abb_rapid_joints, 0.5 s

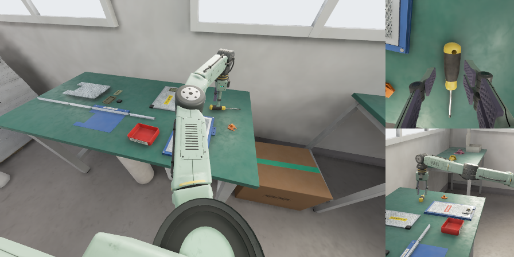R joints -23 100 94 43 -100 -95 58, 914 21 68, 0 0 -100, 98 21 0, 46. Torso joints 561. Base. Head 13 47. Camera 234 18 530, 67 16 -73, 23 -97 0
MoveAbsJ [-23.2,100.0,94.0,42.7,-99.7,-94.9,58.2], vmax, fine, tool0;
g_MoveTo 45.7;
Set_torso [560.6];
Set_base [0.0,0.0,0.0];
Set_head [13.3,46.9];

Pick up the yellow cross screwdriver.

MoveAbsJ [-22.6,97.8,94.1,41.8,-98.2,-93.3,59.5], vmax, fine, tool0;
